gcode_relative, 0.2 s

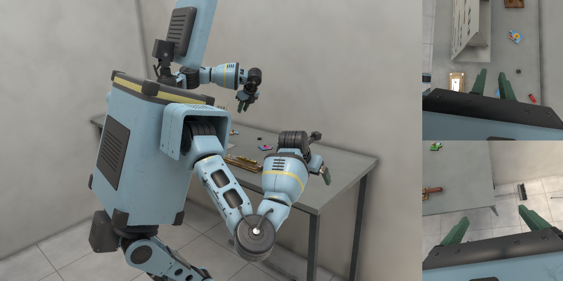R 399 -390 172, 58 16 -79, 27 -96 0, 110. L 620 259 226, 0 50 -87, 100 1 1, 27. Base. Camera -383 -1045 701, 49 79 -36, 84 -54 -6

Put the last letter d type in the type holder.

T2 G91 G1 X0.1 Y-0.3 Z0.0
M100 (base) 3.6 33.7 -1.8
